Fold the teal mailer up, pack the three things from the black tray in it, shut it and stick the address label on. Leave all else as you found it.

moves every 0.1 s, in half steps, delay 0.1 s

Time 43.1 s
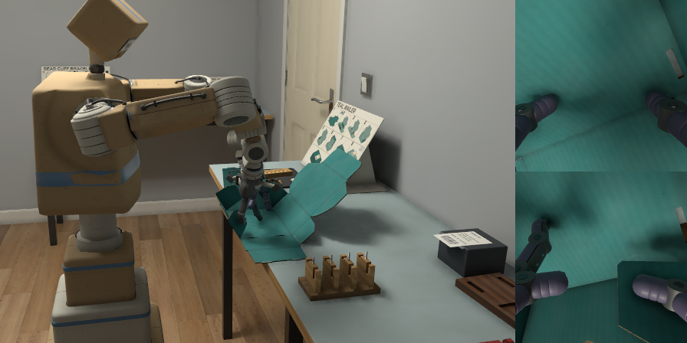C516 R494635613492594533476531408047t500468630i500531631e487543541 L508642640531594489532501595071t500544646i500457646e453557686

R510494493501514504500
R539486475497544517500i500501500 Li500496501
R543486467495554521500
R536490465495556521500 Lt500503500
R532494462496556518500
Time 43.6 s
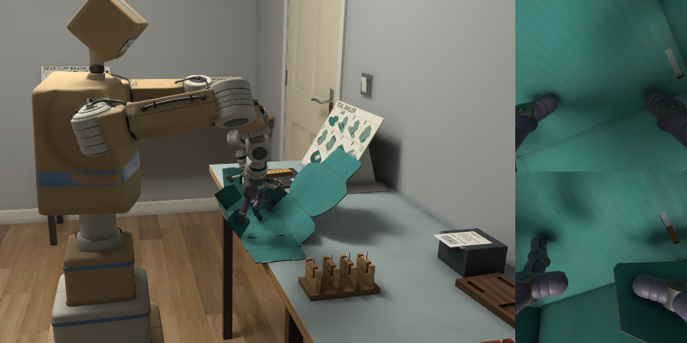C516 R498634609492594533455526415047t500468630i500531631e487543539 L508642640531594489532501595071t500543646i500456646e453557686

R525496460496556518500
R519498454495556521500 Lt500503500
R517500451495556521500e499504464
R515502448497556520500e497504458
R527500451497562520500e498512460 Lt500503500
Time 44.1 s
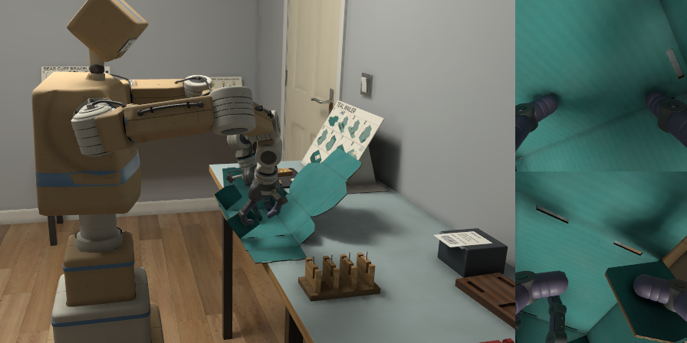C516 R505634598492594534416512448047t500468630i500532631e487546529 L508642640531594489532501595071t500544646i500457646e453557686

R550496457498570518500
R575492467500576517500
R588492472502580516500 Li500495501
R591498480500578514500
R587510487501566512500
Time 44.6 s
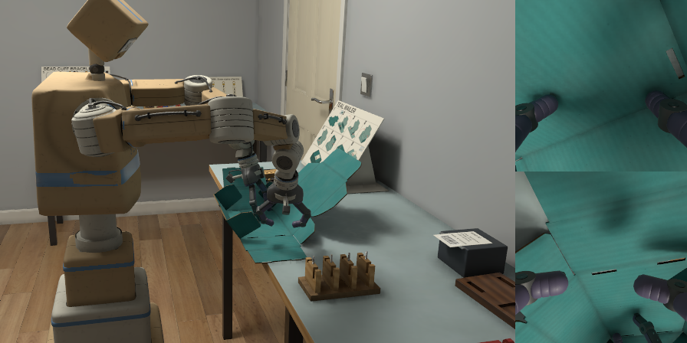C516 R522633588500593537401496511047t500468630i500532631e487549522 L508642639531594489532501595071t500544646i500457646e453557686

R572524505500546507500
R547538525500524503500
R516536543
R490518549
R471492538 Li500495501
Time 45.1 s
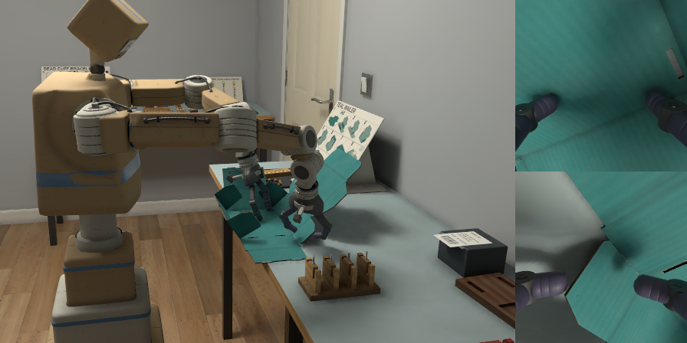C516 R535641592505593536408490538047t500468630i500532631e489557534 L508642640531594489532501595071t500544646i500457646e453557686

R458468520
R449456511500502500500 Li500494501
R445458519501506502500t500500499
R448468534502514506500
R454478550503524510500e499490523
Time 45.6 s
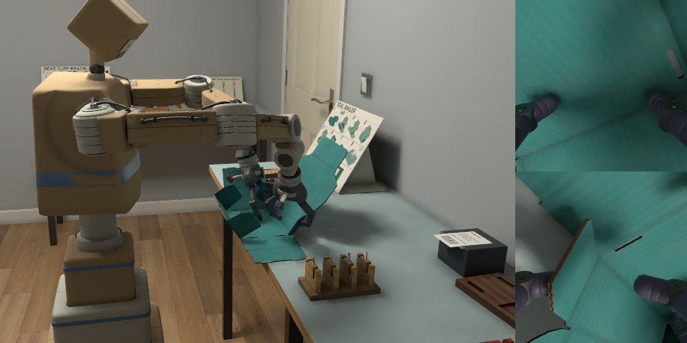C516 R524633598507593536409490541049t500466631i500532631e488553531 L508642640531594489532501595071t500544646i500457646e453557686

R464490560502532513500 Lt500504500
R475500565503540518500t500502499
R488508563504546519500
R501512560504548519500
R514516554504550519500 L497510502503500500500
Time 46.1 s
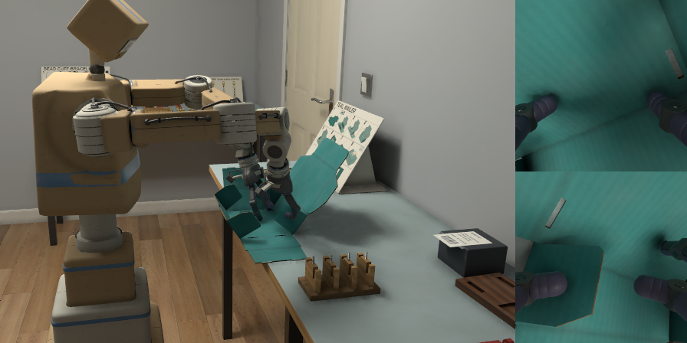C516 R518633614506593536431477569048t500467629i500532631e488554540 L508642640531594489532501595072t500545645i500456646e453557686

R525520549504550519500
R513512525501528509500t500501501 Lt500502501
R490492490498488494500 L496510501
R477480457497458482500t500500501
R476480441498446480500
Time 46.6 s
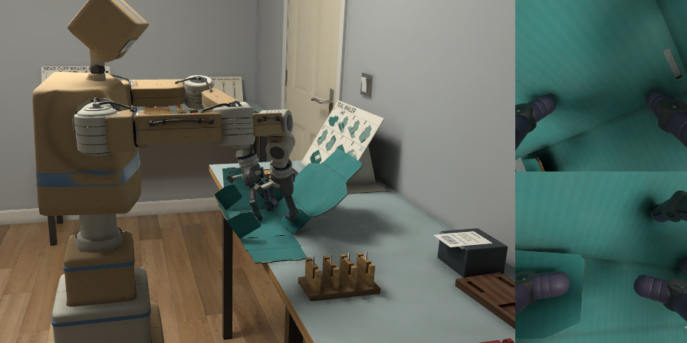C516 R520635619506593536445473579046t500469630i500532631e487558551 L508642640531594489532501595073t500545646i500455646e453557686

R484486433497444478500
R495494430496448481500t500499501
R501490426500452483500t500499500 Li500495501
R498476421505454487500 Lt500501500
R485454417510456490500e485472400
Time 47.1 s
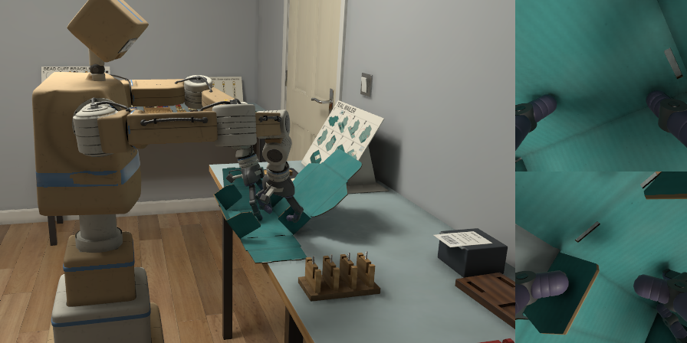C516 R518632602506592538412487546048t500468630i500532631e488553531 L508642640531594489532500595073t500545646i500456646e453557686

R470434416515456494500e474466391 Li500496501
R468438437516466498500
R480464468
hold
hold
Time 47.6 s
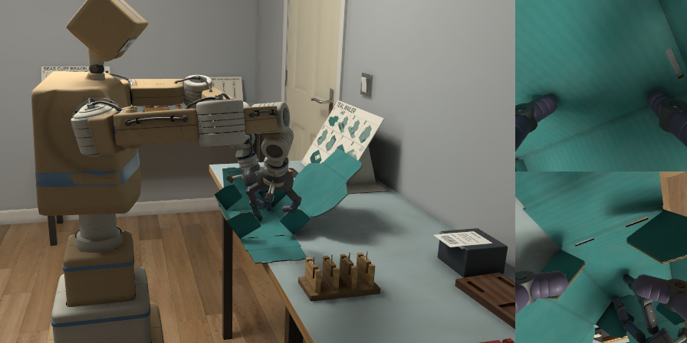C516 R512620587498588548403487519048t500467630i500532631e483548509 L508642640531594489532501595073t500546646i500456646e453557686

hold
R507526493511474502500t500498502i500502502 L496498501t500499500
R516554488523448501500t500497504i500504505 L493486497503504500500
R523568484528436502500t500497504 L494484487500514497500t500499500
R520564486528438502500t500497504i500504506 L489486478499524496500i500501500
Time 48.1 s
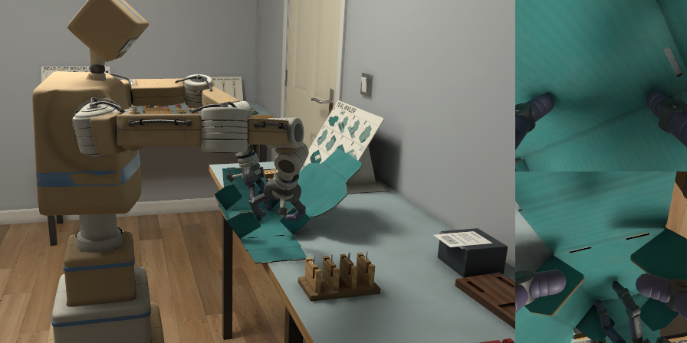C516 R515628585484583554401485494053t500465633i500535634e484552510 L507641639531595489534500594076t500545646i500453647e453556686

R517556490526444501500t500497504i500503504 L488494479498526497500i500503499
R517552493524450500500e515558614 L488498479498524497500i500504499
R513538494519460499500e503566601 L490504483499520498500
R503518493509476499500 L492514489499514498500
L497518495
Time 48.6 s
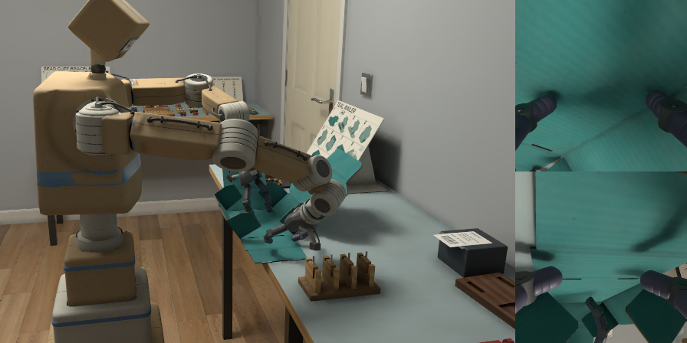C516 R519641583457570556415489449060t500462638i500538638e488565533 L506641633530594481553500585072t500544646i500456646e452556686

L496512501
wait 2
Lt500499500
hold
L497508502i500500501
hold
R493496500
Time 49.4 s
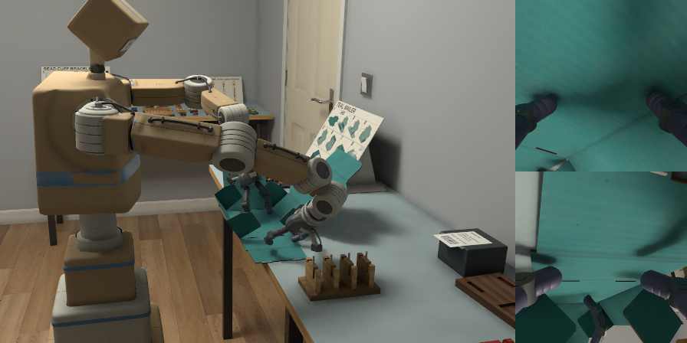C516 R519642583457570556415489448060t500462638i500538639e488567536 L505642633530593480554500584072t500545645i500456646e452557687

Lt500499500
hold
Li500500502
hold
Rt500493502i500506502
Rt500473504i500526504 Lt500498501
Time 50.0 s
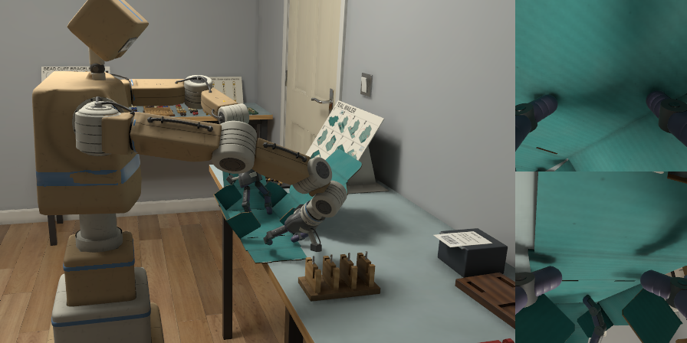C516 R519642583457570556415489449060t500462638i500538639e488566535 L505642633530593480554501584072t500545645i500456646e452557687

Rt500452498i500548499
Rt500447488i500555489
R496498501500500500500i500539487
Ri500522488
Rt500493495 Lt500498500
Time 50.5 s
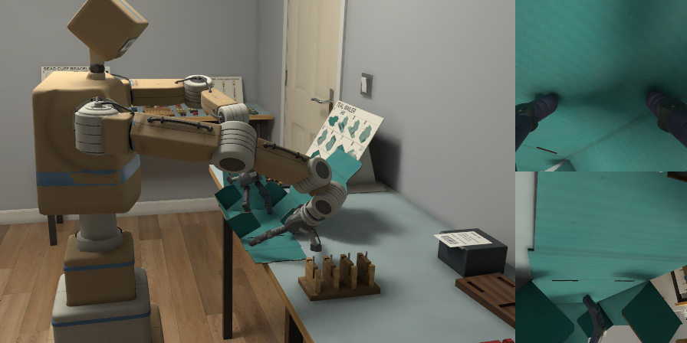C516 R519641583457570556415489448126t500403630i500597633e488566535 L505642633530593480554501584072t500544646i500456647e452557687

Rt500497497
hold
R493496515
R489496533
R484496543 Li500499500
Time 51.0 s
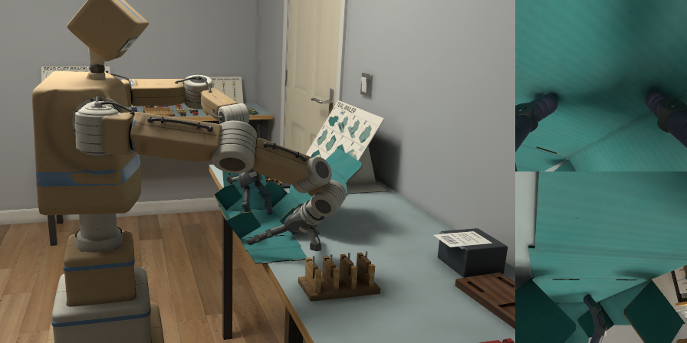C516 R518641585457570556415489448126t500399627i500602629e488566536 L505642633530593480554501584072t500544646i500456647e452557687

R482496544 Lt500498499
R483494542502502499500
R481490538
R474484526506506498500
R465478513509510496500 Li500500501
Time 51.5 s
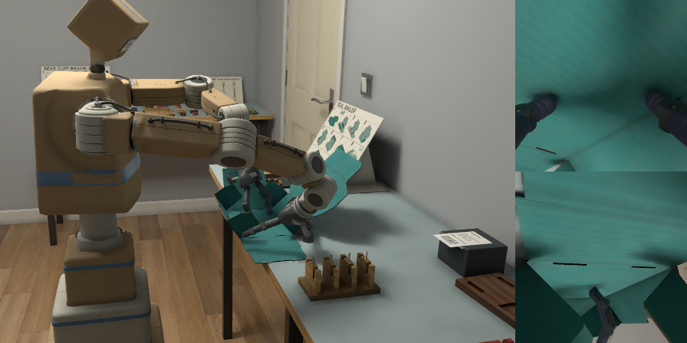C516 R515640595458570557415490449126t500399627i500602629e488565538 L506642633530593480554501584072t500544645i500456646e452557687

R459480505516514491500
R456486507518516487500 Lt500499501
R462494515515522487500
R473496524512528489500t500500501i500498501
R485498523507528493500t500501501
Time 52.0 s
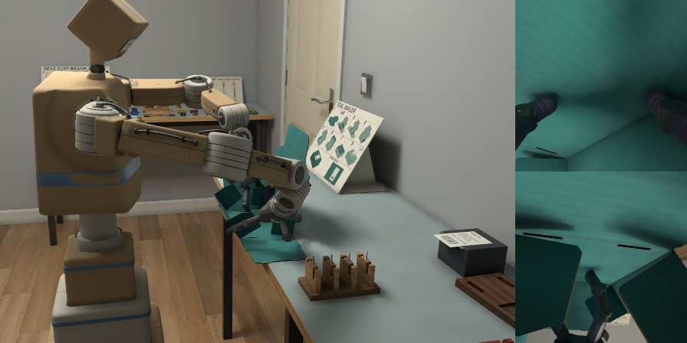C516 R506638598474565571407503464126t500399626i500602629e485566514 L505642633530593480554501584072t500544646i500456646e452557687

R492498520503522498500t500500501i500496503
R499498513501514502500t500503502
R502496506t500507505i500491507 Lt500498500
R504494502500500503500t500511507i500483511 Li500499501
R507494503499500506500t500511507i500480512 Li500499502
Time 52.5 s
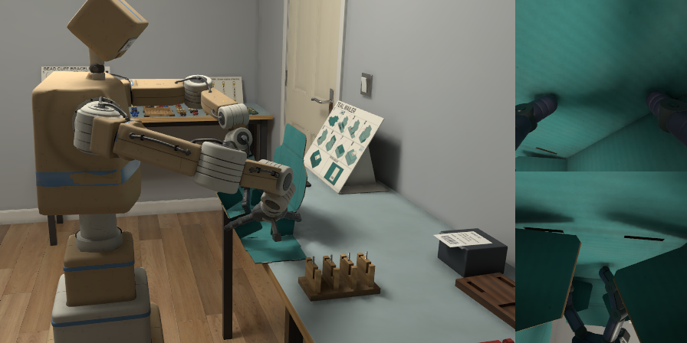C516 R506637601485564575403505477126t500401628i500599631e482570507 L505642633530593480554500584072t500544646i500456646e452557687

R507496503497500507500t500511507i500480511
R506498501t500512508i500482508
R503498500498500504500t500513508i500484506
R501498502t500512507i500485505
R500500500t500511506i500487505
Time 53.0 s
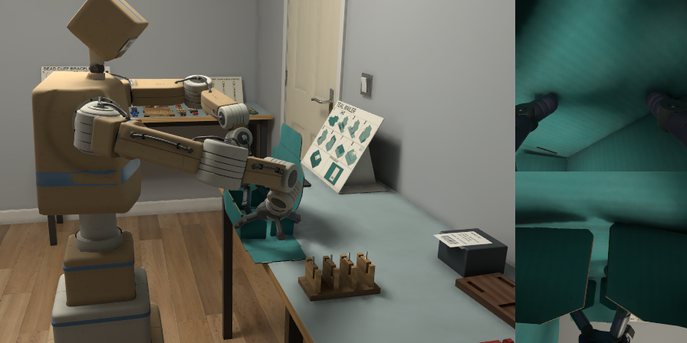C516 R508637601483564575403500477126t500414637i500580641e483569509 L505642633530593480554501584071t500544646i500457647e452557687

Ri500487505 Li500499501
R500498500t500507504i500486505
Rt500507504i500485506
R500498500i500484506
R499498498t500508504i500483506
R500498497t500509504
Rt500510505i500481507 Li500498500
hold
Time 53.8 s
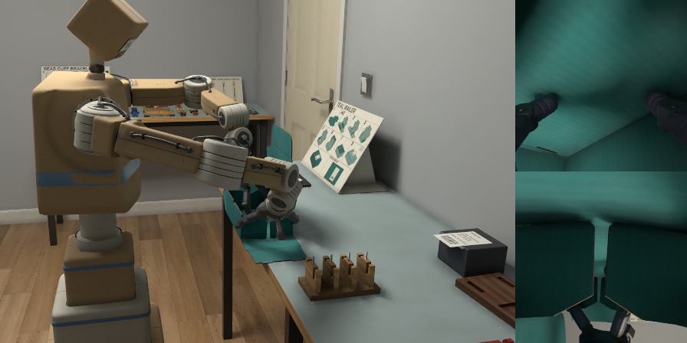C516 R509636600483564575403501477126t500418640i500579642e483569509 L505642633530593479554501584071t500544646i500457647e452557687

hold
hold
hold
Rt500507503i500483506 L497456502i500502500
Rt500504502i500488505 L495404503t500498500i500504500e495436506
Rt500502501i500492504 L494376512497496500500e487424519
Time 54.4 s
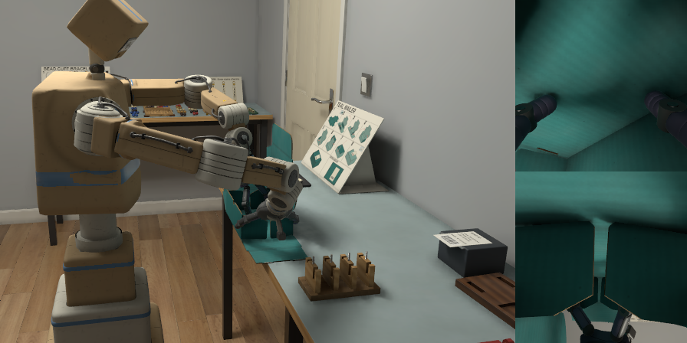C516 R509636600483564575403501477126t500417641i500579642e483569509 L505639633530593480554501584071t500543646i500456646e452556687

Rt500501501i500495503 L486384529492490499500e477436543
Rt500501501i500499501 L475404562480480499500t500497493i500503493e460464589
Rt500501500i500501499 L468430589470468499500e441492625
Rt500501500i500502498 L461448611460458499500t500497493i500502493e418516647
L461464614456456497500t500497494i500503493e400534639
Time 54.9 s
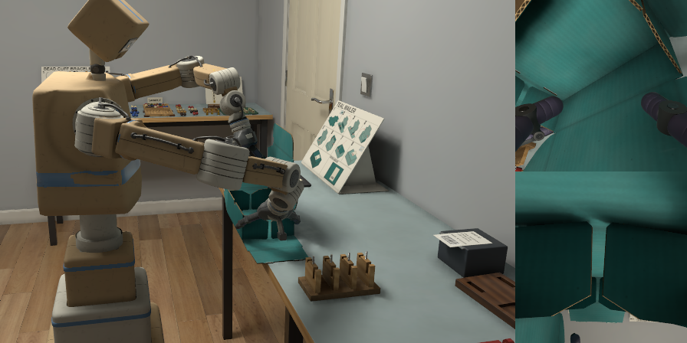C516 R509636600482564575403500477126t500414639i500580642e483569509 L502614644535590473542511590061t500539641i500462641e444543705

Rt500501500 L464476609450454496500i500504493e385548628
L472492596448452493500t500498497i500504493
Ri500498501 L480506583444450491500t500499498i500503495
Rt500500501i500501500 L489516571444450491500t500498497i500503497
L491522567443448489500t500497496i500502499
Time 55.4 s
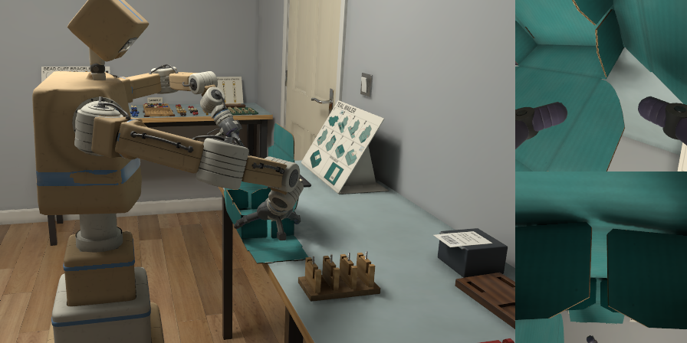C516 R509637600482564574403500477126t500414638i500583640e483569509 L495609669555571456505549587052t500536634i500468632e415555735

L491522563446452487500t500496497
L492512540467470492500t500499501i500502500
Rt500501500i500499500 L497504517485488496500i500503499
Lt500499500i500501500
Ri500499500 Li500502500
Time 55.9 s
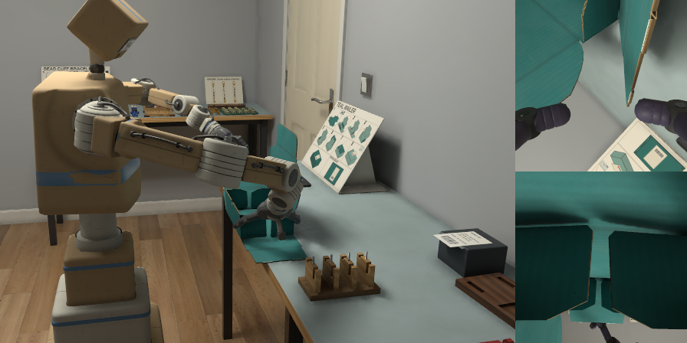C516 R509636600483564574403500477126t500412638i500586639e483569509 L494613682574551455485577563047t500533632i500470630e395566742

Ri500499501 Lt500498498i500498501
Ri500498502
R498498497i500497502 L497498500t500499499
R499498496 L496498498i500499500
hold
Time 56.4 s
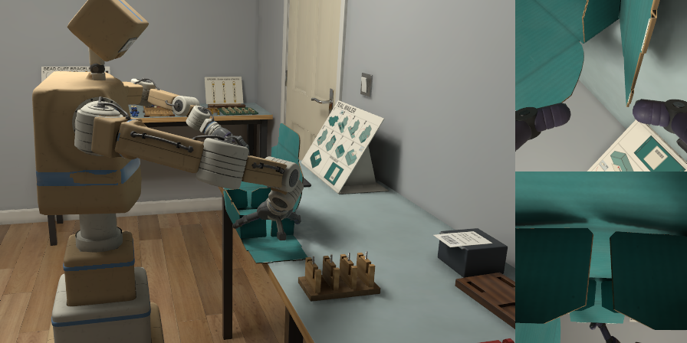C516 R509637600482564574403500477126t500412637i500586639e483569509 L494613682574550455485577562045t500531631i500470631e395566742

hold
hold
L501516487493500497500
L505532477485500496500
L507526468482498496500
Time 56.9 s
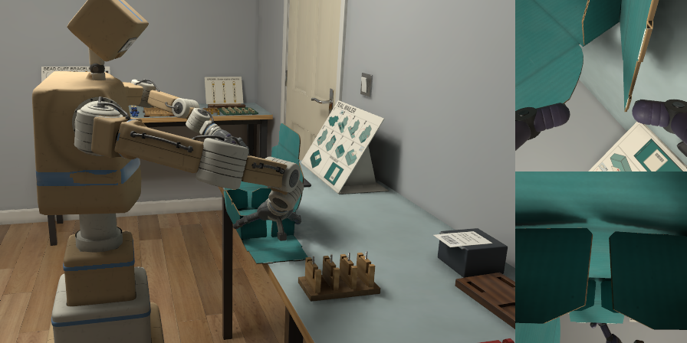C516 R509637600482564574403500477126t500412637i500586639e483569509 L494616680574548453486579560045t500531630i500469631e395567742

L506504464485498496500
L505484459488500496500
L507470458489500495500
L509462457490500497500
L508462455489500498500e529498492
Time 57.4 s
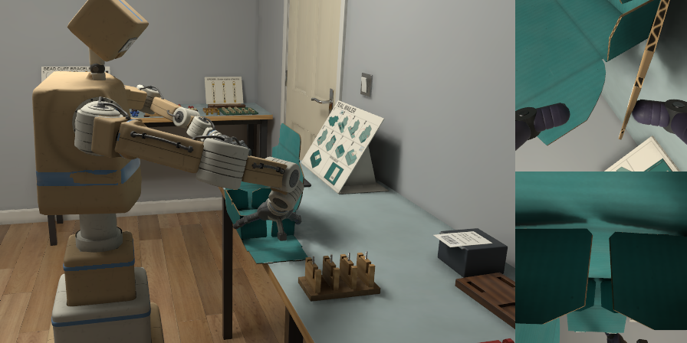C516 R509637600482564574403500477126t500412637i500586639e483569509 L497614671576540448488586549045t500531630i500469631e399572740

L508466455488500496500e529500492
L508468453485500496500i500501500
L509476450479500495500
L510482449474500494500t500498500
L510494451473500492500t500496499i500504499
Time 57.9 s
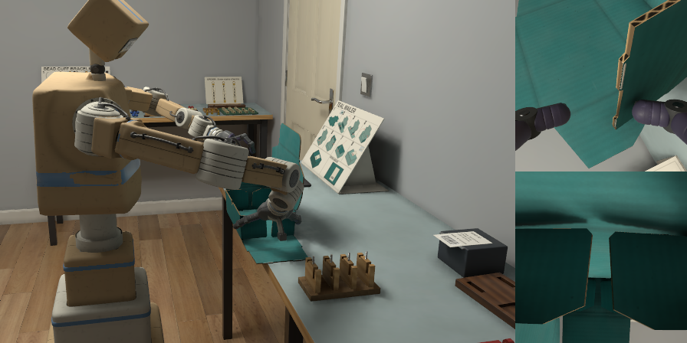C516 R509637600482564574403500477126t500411637i500586639e483569509 L499607658577530443491593537045t500531630i500470631e405574738

L508500455474500491500t500494499i500506498
L504506468481500494500t500494498i500507497
L502508482488500496500t500495499i500507498
L500514490t500496499i500506499
L498520494503500500500t500496499i500505499
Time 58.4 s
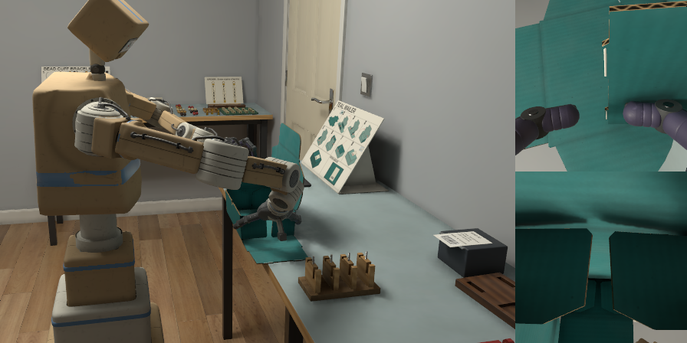C516 R509637600482564574403500477126t500411637i500586639e483569509 L502608650578516439495598520030t500523628i500478628e409583733

L497528500515500504500t500496500i500506499
L497536502526500506500t500495500i500506499
L496536505532500507500t500495500i500507498
L496530505535500507500t500496500e523474498
L497526507533500508500t500500501i500501500
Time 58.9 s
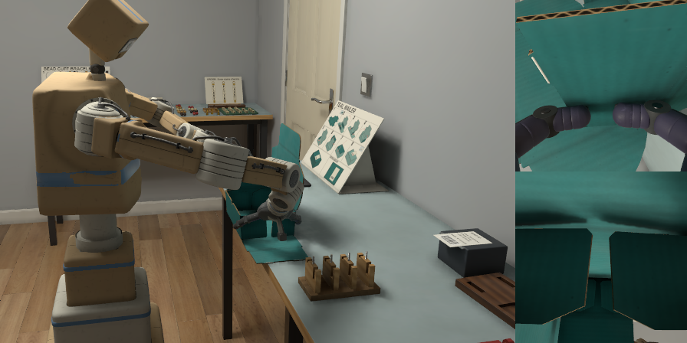C516 R509637600482564575403500477126t500411637i500586639e483569509 L501616651577530443491592538014t500516627i500486626e411583733

L497520507527500508500t500506502i500493503
L498514504521498505500t500511503i500488505
L497508502517498503500t500508502i500490504
L498506501512500504500t500509502i500486503
L497506500512500504500t500503501i500490503
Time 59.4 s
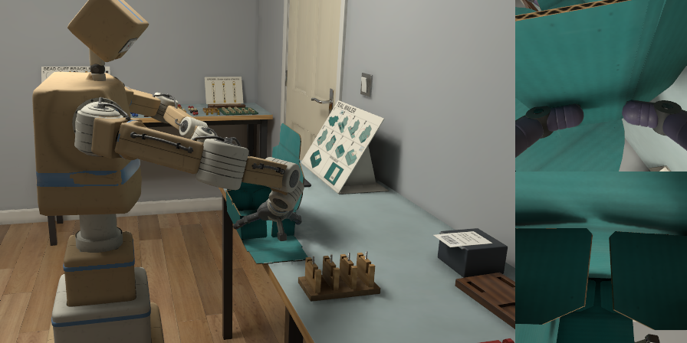C516 R509637600482564575403500477126t500411637i500586639e483569509 L501621652575544452487582555029t500524630i500479629e415578732

L497506500512500504500t500507500i500485502
L498506497513500505500t500502499i500489502
L498506494519500506500t500506501i500485503
L497506490525500507500t500505503i500485506
L498508487532500507500t500505504i500487506
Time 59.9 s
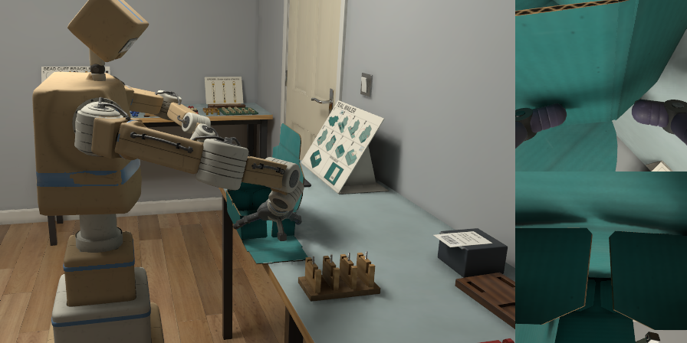C516 R509637600482564575403500477126t500411637i500586639e483569509 L501624653573554458484573566050t500532631i500465631e419576731

L498510484536500509500i500491505
L498512484539500509500t500501501i500496504
L500512486540500511500i500500502
L501514487540500511500i500503501e575458422
L503518490540498511500t500499499i500507499e572460415
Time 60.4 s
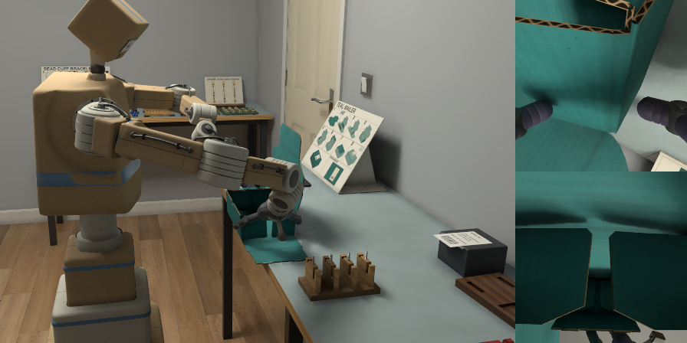C516 R509637600482564575403500477126t500411637i500586639e483569509 L501628650569569477480548585064t500535634i500455637e434568720

L503520493539498509500t500497499i500512500e562466412
L501522494537498511500t500493498i500518498e554478413
L499522498533500511500t500487496i500527494
L498524501530500511500t500486495i500526492
L498528504527500510500t500490496i500518494e524490434
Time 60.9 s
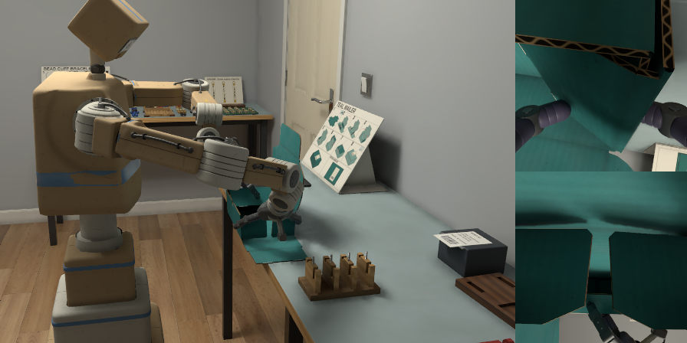C516 R509637600482564575403500477126t500411637i500586639e483569509 L501634649562578500478518596038t500528632i500473635e448561701

L497530502525500511500t500487493i500515488e521484433
L497530502527500510500t500483494i500515490e518486426
L497528502527498508500t500487497i500509496e517488420
L494522502519500506500t500498501i500502502e509494444
L495520503508500504500t500506501i500496504e502500472
